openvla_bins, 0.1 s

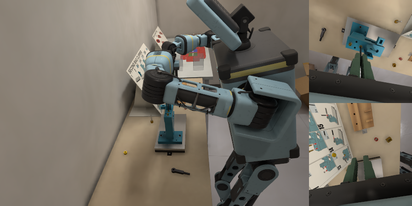R 108 -151 1448, 11 85 52, 98 -1 -18, 16. L 65 -27 1132, 12 85 52, 7 -53 85, 5. Base. Camera 851, -11 -85 -52

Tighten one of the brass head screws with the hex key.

128 128 128 128 128 128 36 128 128 128 132 163 149 1 128 128 128
